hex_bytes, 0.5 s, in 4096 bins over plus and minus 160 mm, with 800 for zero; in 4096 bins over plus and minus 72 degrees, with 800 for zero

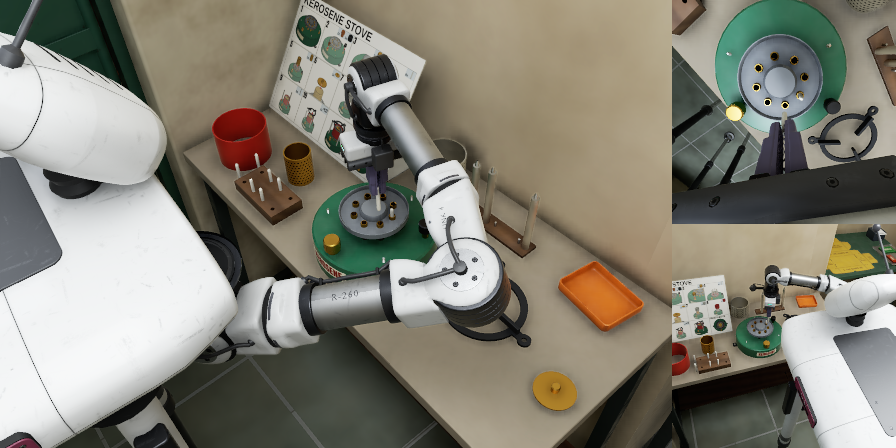R 13 774 808, 0 100 0, 96 0 29, 4. Base. Camera 1773, -6 73 68, 100 8 0

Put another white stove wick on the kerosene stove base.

7F980E83A8008007EEF19800800800
